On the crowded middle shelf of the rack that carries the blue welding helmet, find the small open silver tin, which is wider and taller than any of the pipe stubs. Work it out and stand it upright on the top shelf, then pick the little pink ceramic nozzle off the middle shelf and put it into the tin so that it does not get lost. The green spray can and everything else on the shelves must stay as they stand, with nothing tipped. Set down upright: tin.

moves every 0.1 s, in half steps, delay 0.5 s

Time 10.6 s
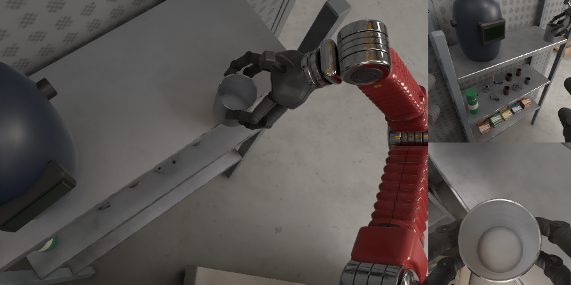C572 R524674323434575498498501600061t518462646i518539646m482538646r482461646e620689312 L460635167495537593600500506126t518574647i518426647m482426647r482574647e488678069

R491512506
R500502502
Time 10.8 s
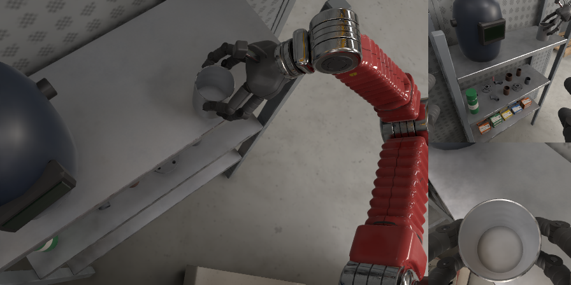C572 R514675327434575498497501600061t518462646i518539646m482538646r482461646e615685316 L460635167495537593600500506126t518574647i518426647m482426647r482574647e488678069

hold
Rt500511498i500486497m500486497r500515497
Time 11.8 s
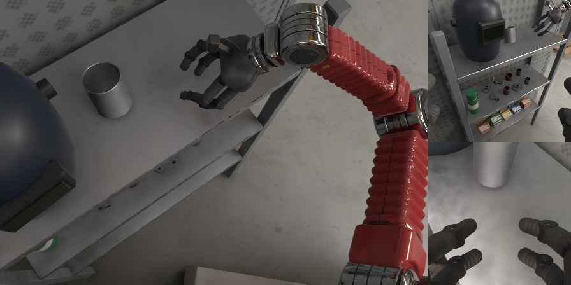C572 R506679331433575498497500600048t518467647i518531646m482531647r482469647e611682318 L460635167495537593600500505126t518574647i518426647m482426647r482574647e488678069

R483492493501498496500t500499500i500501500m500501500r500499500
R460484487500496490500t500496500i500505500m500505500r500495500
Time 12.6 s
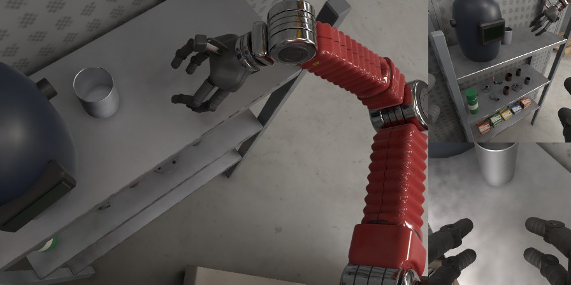C572 R498677328439579497495500600058t519463647i518537646m482537647r482463647e603674323 L460635167495537593600500506126t518574647i518426647m482426647r482574647e488678069

R451500513501492494500
R468506508
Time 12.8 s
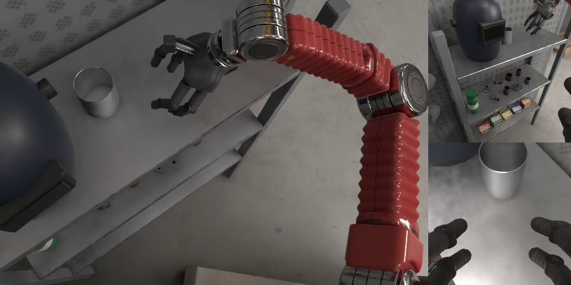C572 R491675327443582496494500600068t519458647i518542647m482541647r482458647e598670324 L460635167495537593600500506126t518574647i518426647m482426647r482574647e488678069

R485504503500498500500
hold
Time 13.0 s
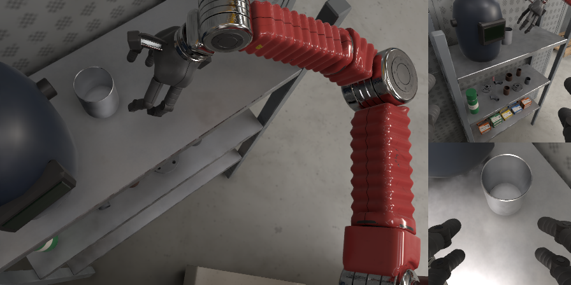C572 R481672326449586495490500600081t519451647i518548647m482548647r482452647e587660326 L460635167495537593600500506126t518574647i518426647m482426647r482574647e488678069

hold
hold
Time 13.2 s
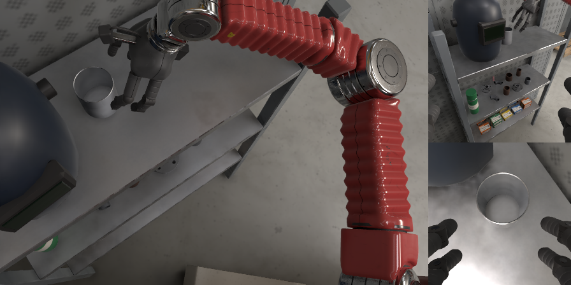C572 R473672328453588493486500599085t519449647i518550647m482550647r482449647e576652326 L460635166495537593600500506126t518574647i518426647m482426647r482574647e488678069

R494510499
R484520497e494494499
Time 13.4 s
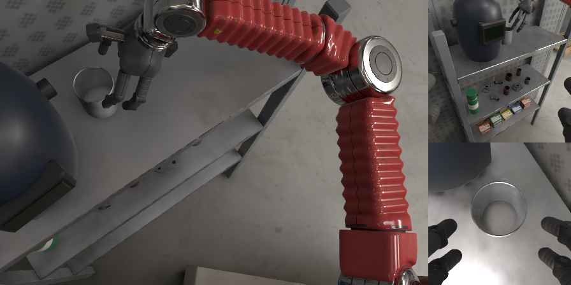C572 R471673329454588493485500599086t519449647i518551647m482550647r482449647e574651326 L460635167495537593600500506126t518574647i518426647m482426647r482574647e488678069

R476526496e490492498
R475526493502500502500e490492498
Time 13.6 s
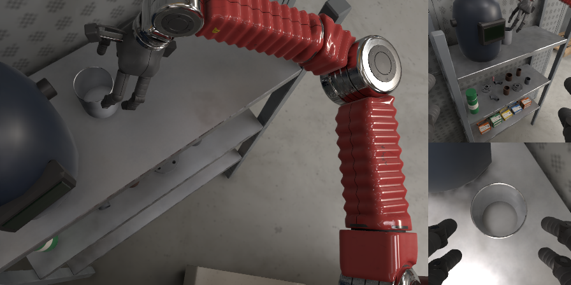C572 R471673329454588492485500599086t519449647i518551647m482550647r482449647e574651326 L460635167495537593600500506126t518574647i518426647m482426647r482574647e488678069

R475532493
R476528496
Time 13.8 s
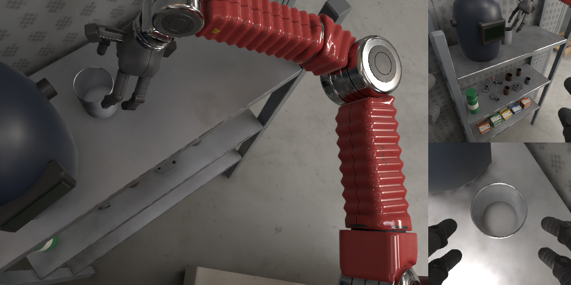C572 R470674329454588493485500599086t519449647i518551647m482550647r482449647e574651326 L460635167495537593600500506126t518574647i518426647m482426647r482574647e488678069

R480524496500502500500
R486518497
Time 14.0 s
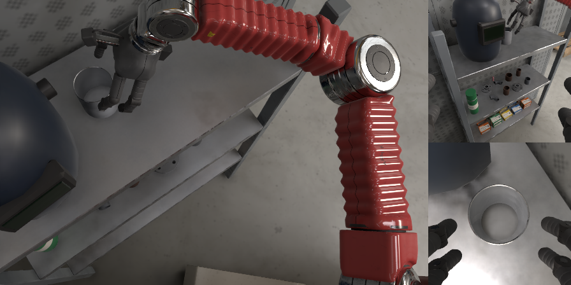C572 R468676328454588493485500599086t519449647i518551647m482550647r482449647e573650326 L460635167495537593600500505126t518574647i518426647m482426647r482574647e488678069

R494508499e498490498
Re502492498
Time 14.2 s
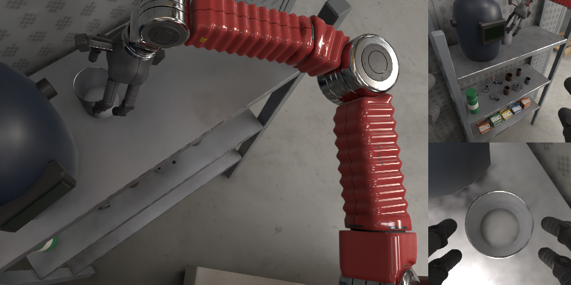C572 R465679328453588493485500599086t519449647i518551647m482550647r482449647e572649325 L460635167495537593600500506126t518574647i518426647m482426647r482574647e488678069

hold
hold
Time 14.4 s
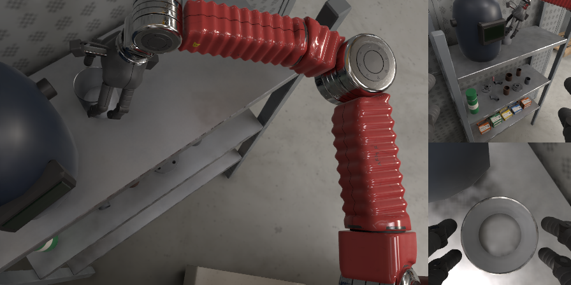C572 R462683327453588493486500599086t519449647i518551647m482550647r482449647e570649325 L460635167495537593600500506126t518574647i518426647m482426647r482574647e488678069

Rt500503500i500498500m500499500r500501500
Rt500506500i500495500m500495500r500504500
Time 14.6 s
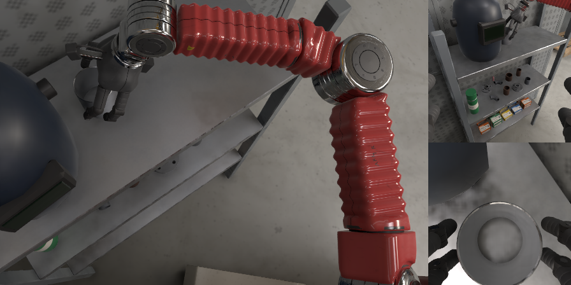C572 R461685327453588493486500599086t519449647i518551647m482550647r482449647e569648325 L460635167495537593600500506126t518574647i518426647m482426647r482574647e488678069

Rt500510500i500491500m500492500r500508500
Rt500510500i500489500m500489500r500510500
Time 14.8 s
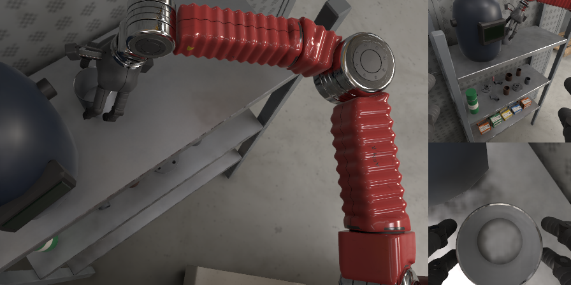C572 R461684327453588494486500599086t519449647i518551647m482550647r482449647e569647325 L460635167495537593600500505126t518574647i518426647m482426647r482574647e488678069

Rt500508500i500488500m500488500r500511500
Ri500495500m500490500r500511500
Rt500504500i500495500m500495500r500505500
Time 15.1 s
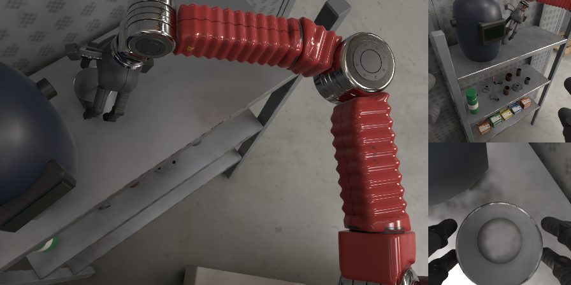C572 R461685327453588494486500599082t519451647i518549646m482549647r482450647e569647325 L460635167495537593600500505126t518574647i518426647m482426647r482574647e488678069

Rt500502499r500504499
Rt500507498i500489498m500489498r500510498
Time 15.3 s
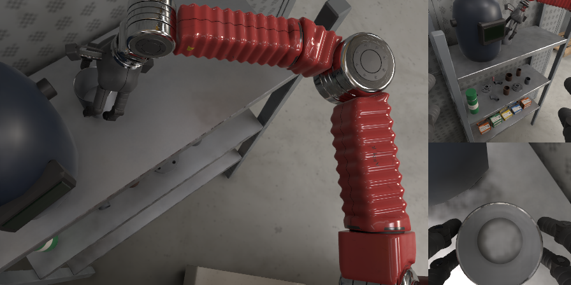C572 R461684327453588494486500599069t519458647i518543646m482544647r482456647e569647325 L460635167495537593600500505126t518574647i518426647m482426647r482574647e488678069

Rt500511498i500482497m500482497r500517497
Rt500512498i500482497m500482496r500518497
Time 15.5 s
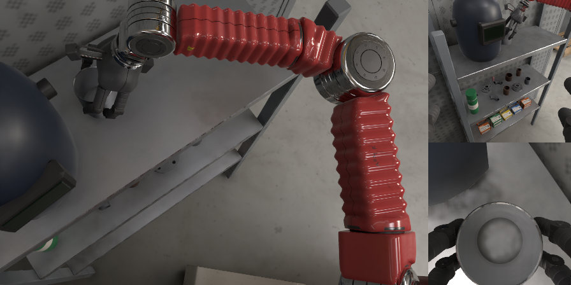C572 R461685327453588494486500599062t519461647i518539647m482539647r482460647e569647325 L460635167495537593600500505126t518574647i518426647m482426647r482574647e488678069

hold
Rm500483497
hold
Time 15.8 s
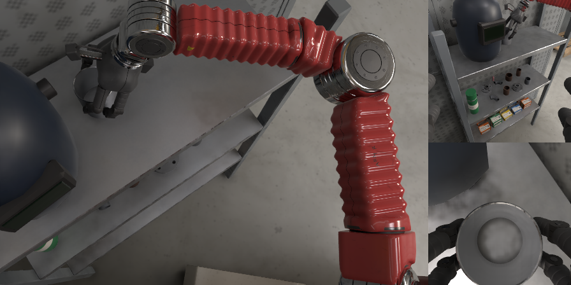C572 R461685327453588494486500599061t519461647i518538647m482538647r482461647e569647325 L460635167495537593600500505126t518574647i518426647m482426647r482574647e488678069

hold
R506480499
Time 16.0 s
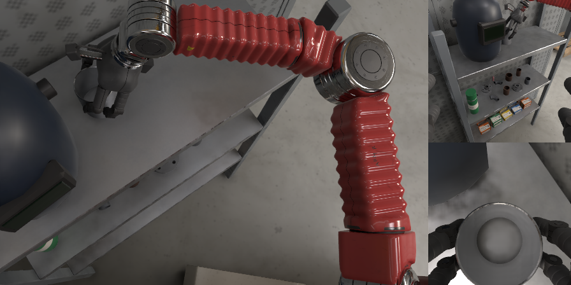C572 R461685327453588494486500599059t519462646i518537646m482537646r482461647e569647325 L460635167495537593600500506126t518574647i518426647m482426647r482574647e488678069

R517464497500502500500
R540462495500504500500
R562470495500506500500
R582476497500508500500
R594480495500510500500
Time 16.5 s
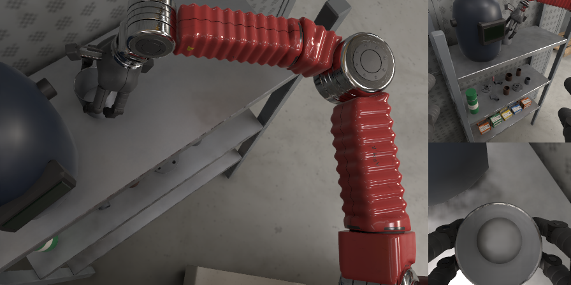C572 R461684327453588494486500599059t519462646i518537646m482537646r482461647e570647325 L460635167495537593600500506126t518574647i518426647m482426647r482574647e488678069

R590486496500508500500
R583490501498508500500
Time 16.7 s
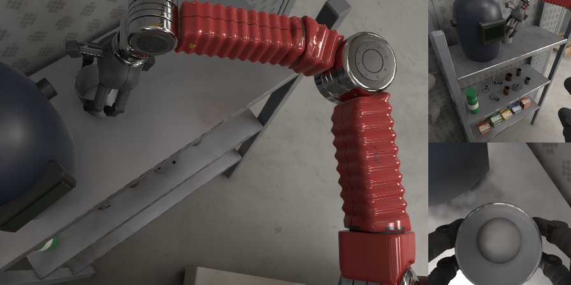C572 R463680327453588494487500599059t519462646i518537646m482537646r482461647e572648325 L460635167495537593600500505126t518574647i518426647m482426647r482574647e488678069

R570498507
R555506510500502498500
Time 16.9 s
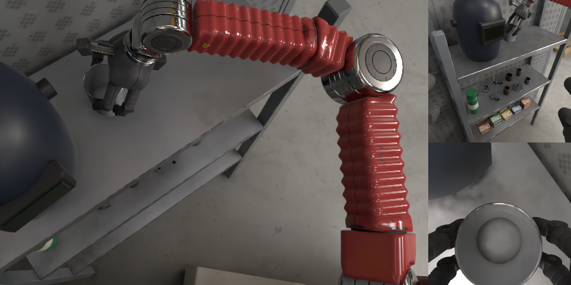C572 R471678326453588495489500599059t519462646i518537646m482537646r482461647e579652326 L460635166495537593600500505126t518574647i518426647m482426647r482574647e488678069

R537514507500502498500
R518520503e521518496
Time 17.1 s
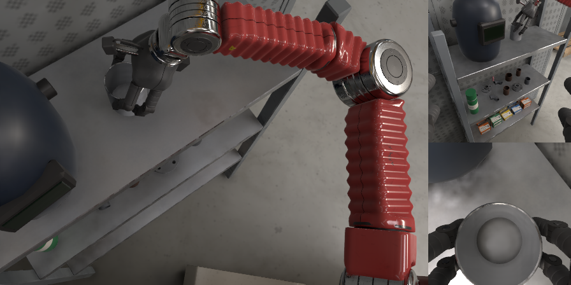C572 R481676326452588497493499600059t519462646i518537646m482537646r482461647e585659326 L460635167495537593600500505126t518574647i518426647m482426647r482574647e488678069

R506514501
hold
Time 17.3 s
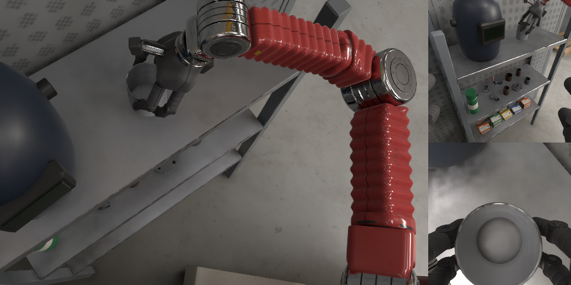C572 R489675326452588498496500600059t519462646i518537646m482537646r482461647e590665326 L460635166495537593600500505126t518574647i518426647m482426647r482574647e488678069

hold
hold
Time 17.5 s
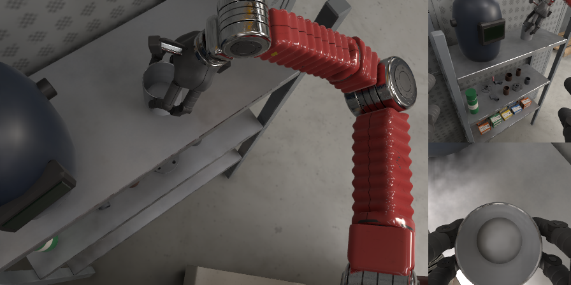C572 R494676327452588498496500600059t519462646i518537646m482537646r482461647e591668326 L460635167495537593600500505126t518574647i518426647m482426647r482574647e488678069

R502504498
R502512498
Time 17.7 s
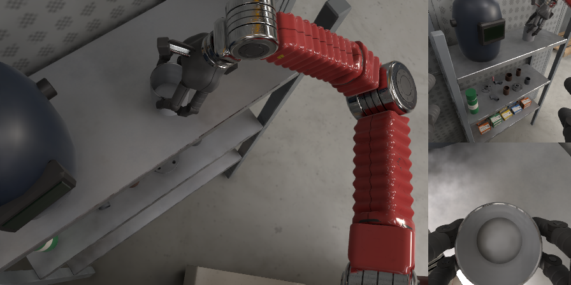C572 R496679328452588499497500600059t519462646i518537646m482537646r482461647e594670325 L460635167495537593600500505126t518574647i518426647m482426647r482574647e488678069

R502516500
R502516500
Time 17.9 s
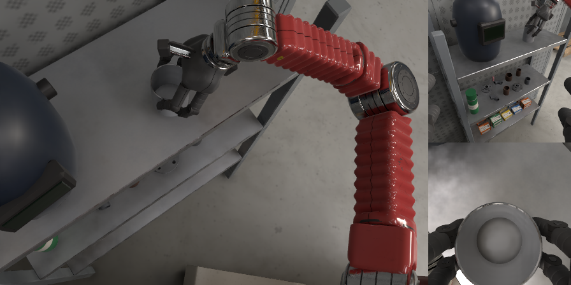C572 R496679328453588499497500600059t519462646i518537646m482537646r482461647e594670325 L460635167495537593600500505126t518574647i518426647m482426647r482574647e488678069

R502516500
R502512500
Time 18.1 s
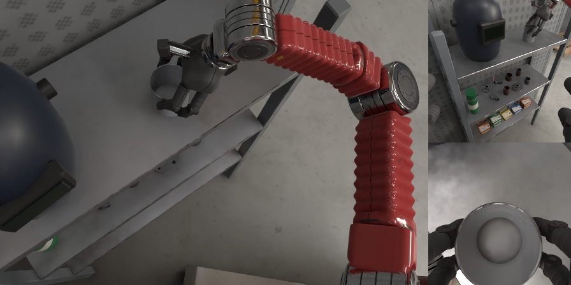C572 R496680328453588499497500600059t519462646i518537646m482537646r482461647e594670325 L460635167495537593600500506126t518574647i518426647m482426647r482574647e488678069

hold
R500500498
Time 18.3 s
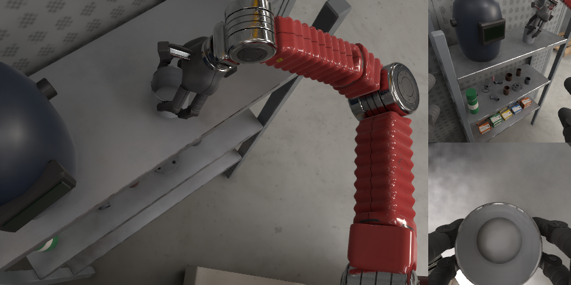C572 R496682328453588498497500600059t519462646i518537646m482537646r482461647e594671325 L460635167495537593600500506126t518574647i518426647m482426647r482574647e488678069

R500498498
hold
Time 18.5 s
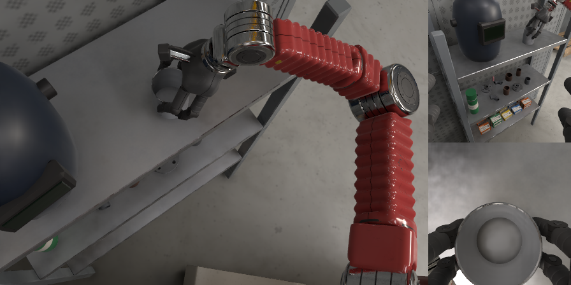C572 R496684328453588499497500600059t519462646i518537646m482537646r482461647e595672325 L460635167495537593600500506126t518574647i518426647m482426647r482574647e488678069

Rt500508499i500487498m500487498r500513498
Rt500503500i500496500m500496500r500505500
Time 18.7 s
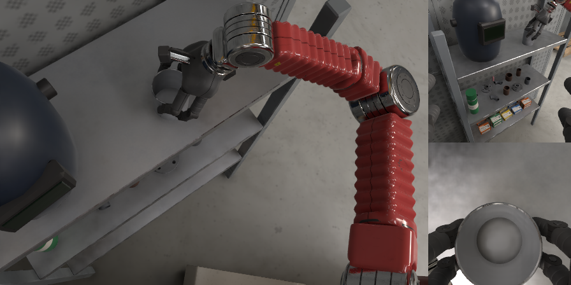C572 R496685328453588499497500600059t519462646i518537646m482537646r482461647e595673325 L460635167495537593600500506126t518574647i518426647m482426647r482574647e488678069

Rt500499500i500501500m500501500r500499500
hold
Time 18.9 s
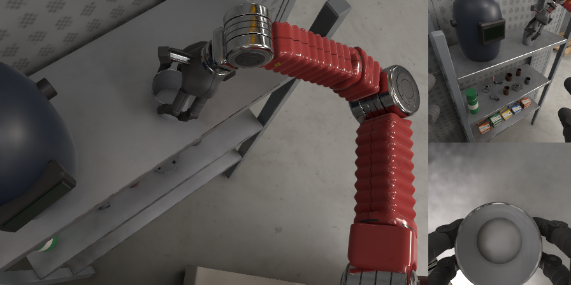C572 R496685328453588499497500600059t519462646i518537646m482537646r482461647e595673325 L460635167495537593600500506126t518574647i518426647m482426647r482574647e488678069

R502498500t500499500i500501500m500501500r500499500
Rt500499500r500499500
Rt500497500i500503500m500503500r500497500
Rt500493500i500507500m500507500r500493500
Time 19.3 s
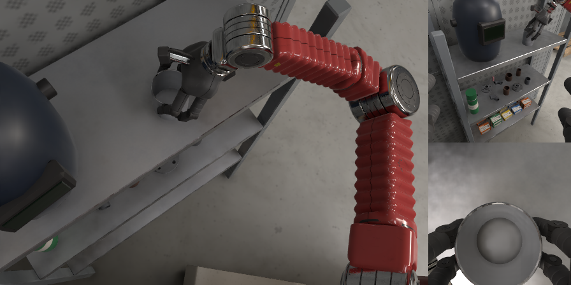C572 R496685328453588499497500600062t519460647i518538647m482539647r482460647e595673325 L460635167495537593600500505126t518574647i518426647m482426647r482574647e488678069

Rt500491500i500510500m500510500r500491500
Rt500490500i500511500m500511500r500490500
Rt500494500r500494500
hold
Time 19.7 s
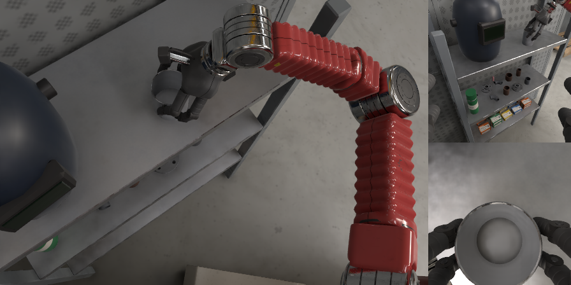C572 R496685328453588499497500600064t519459647i518539647m482540647r482458647e595673325 L460635167495537593600500505126t518574647i518426647m482426647r482574647e488678069

hold
hold
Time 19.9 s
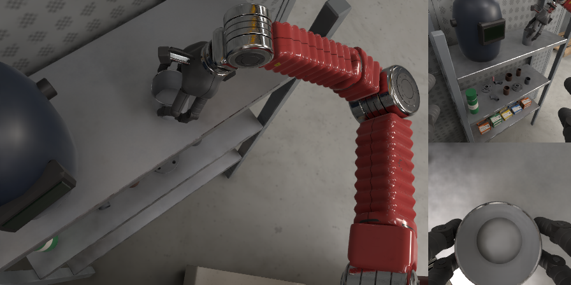C572 R496685328453588499497500600071t519455647i518543647m482543647r482455647e595673325 L460635167495537593600500505126t518574647i518426647m482426647r482574647e488678069

hold
hold
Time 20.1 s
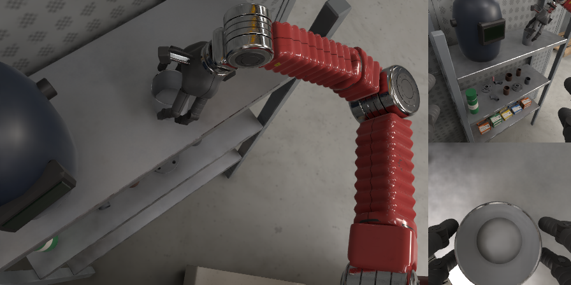C572 R496685328453588499497500600084t519449647i518549647m482549647r482449647e595673325 L460635167495537593600500506126t518574647i518426647m482426647r482574647e488678069

R514480501t500506500i500496500m500497500r500503500
R528460501500500502500t500510500i500493500m500493500r500506500
R543438500500498510500t500512500i500490500m500490500r500510500
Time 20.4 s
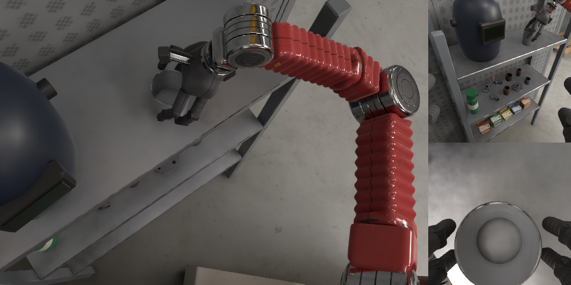C572 R496685328453588499497500600088t519448647i518552647m482552647r482448647e595673325 L460635167495537593600500506126t518574647i518426647m482426647r482574647e488678069

R551422497499496518500t500509500i500489500m500488500r500511500
R552414495497494526500i500488500m500488500r500512500
R548416491498494532500t500503500i500488500m500488500r500512500e516530491
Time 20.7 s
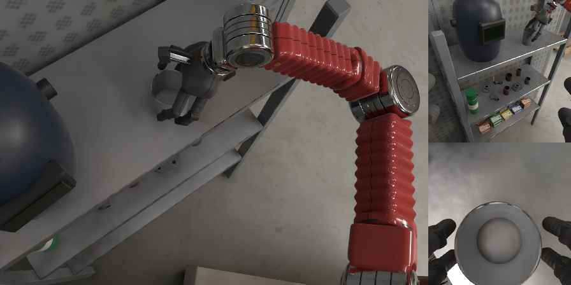C572 R496684328453588498497500600088t519448647i518552647m482552647r482448647e595673324 L460635167495537593600500506126t518574647i518426647m482426647r482574647e488678069

R546436482498492534500t500505500i500488500m500488500r500512500
R549462474498492534500t500507500i500488500m500488500r500512500
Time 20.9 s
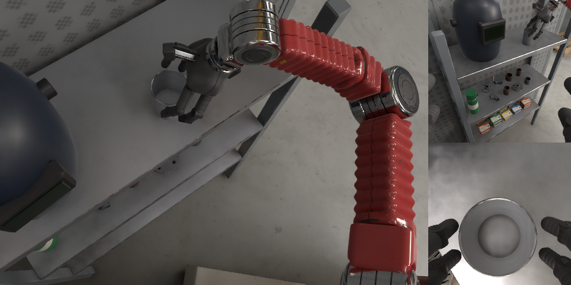C572 R499681328452588498497500600080t519453647i518549647m482550647r482450647e596673324 L460635167495537593600500505126t518574647i518426647m482426647r482574647e488678069

R555496465496492534500t500510500i500495500m500495500r500505500
R561528456496490532500t500511500i500495500m500495500r500506500
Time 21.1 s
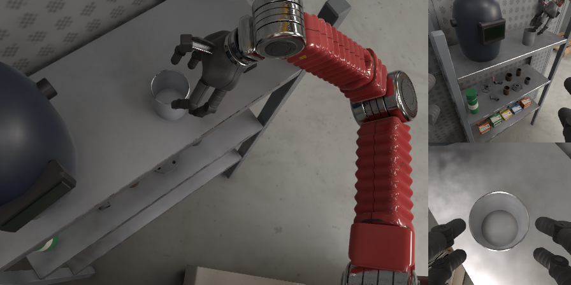C572 R504673328446584497495500600067t519459647i518543647m482543647r482456647e597677324 L460635167495537593600500505126t518574647i518426647m482426647r482574647e488678069

R562554450495490528500t500502499i500496499m500496499r500504499
R558570450496492524500t500504499i500489498m500489498r500511498e531626410
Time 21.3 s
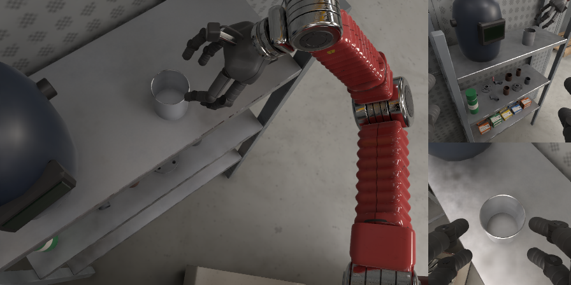C572 R510662326434575495492500600056t519462647i518534647m482535647r482465647e600683322 L460635167495537593600500505126t518574647i518426647m482426647r482574647e488678069

R550582450496494522500t500502500i500498500m500498500r500502500e528622393
R545590453497496518500t500503500i500498500m500498500r500503500
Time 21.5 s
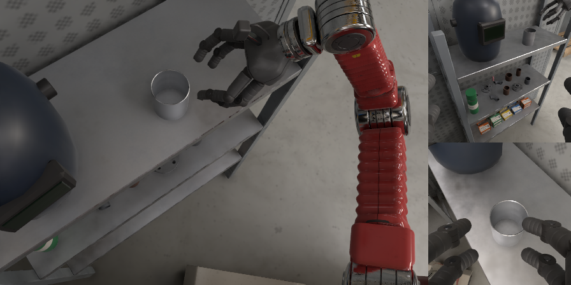C572 R514659324427568493490500600048t519465647i518529647m482529647r482470647e601686320 L460635166495537593600500505126t518574647i518426647m482426647r482574647e488678069

R537594456495498515500t500508499i500493498m500493498r500508498
R530598461496500513500t500501501i500502501m500502501r500498501
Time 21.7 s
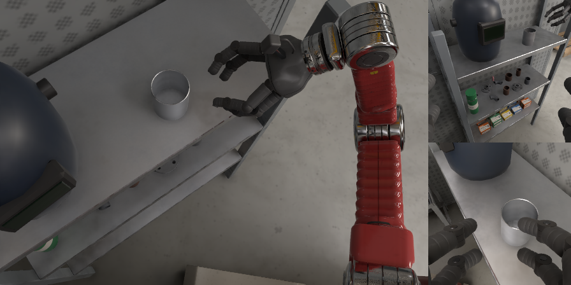C572 R522663318418557489486499599037t519473647i518526647m482526647r482473647e606706311 L460635167495537593600500505126t518574647i518426647m482426647r482574647e488678069

R518600467497504514500t500500501r500497501
R507606471498506512500
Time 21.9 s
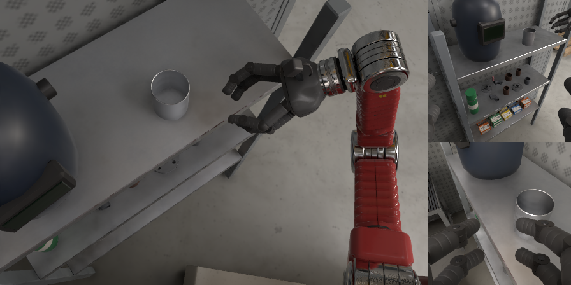C572 R527671312414549486484499599032t519473646i518521646m482521646r482479646e609719299 L460635167495537593600500505126t518574647i518426647m482426647r482574647e488678069

R492604478499508508500t500499500r500497500
R476604485499512506500
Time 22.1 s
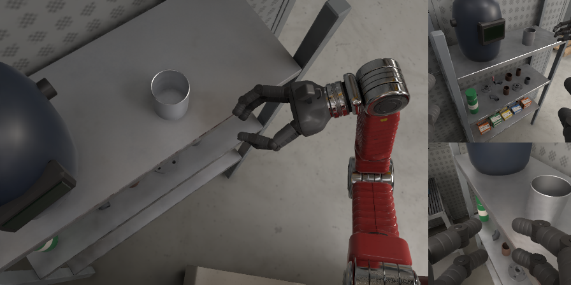C572 R531678309412544485483499599030t519475646i518521646m482521646r482479646e610725293 L460635167495537593600500505126t518574647i518426647m482426647r482574647e488678069

R460598497499514504500i500501500
R448594505500518502500
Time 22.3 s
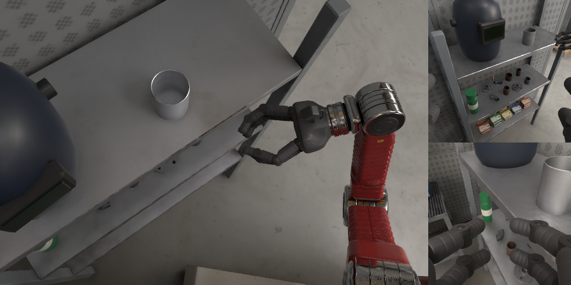C572 R534689304409539485483500599022t519479646i518517645m482518645r482483645e610736278 L460635167495537593600500505126t518574647i518426647m482426647r482574647e488678069

R437586513500520502500e437512423
R431578520500522500500e432508439
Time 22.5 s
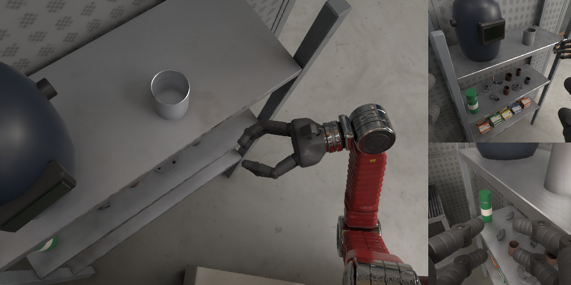C572 R535703300407533487486500599030t519477647i518522647m482522647r482478647e606746253 L460635166495537593600500505126t518574647i518426647m482426647r482574647e488678069

R422570524500522498500e437504454
R420564528499522496500e468500474
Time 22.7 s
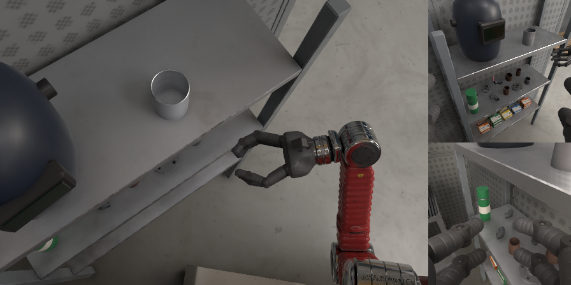C572 R531714299405531492491500600030t519477647i518523647m482523647r482477646e601748241 L460635167495537593600500505126t518574647i518426647m482426647r482574647e488678069

R417558532499522496500e499500496
R418556536498522498500e504500511
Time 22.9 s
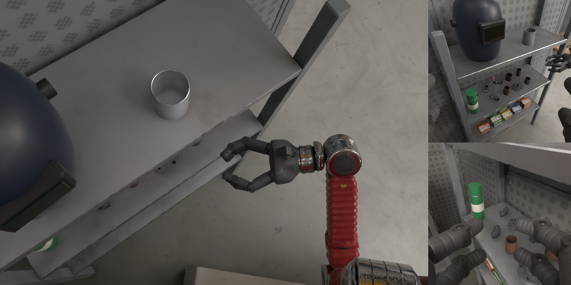C572 R525724300405530498498500600031t519477647i518523647m482523647r482477646e595750232 L460635167495537593600500506126t518574647i518426647m482426647r482574647e488678069

R416552538500524498500e489502518
R414548539499524496500e466504518
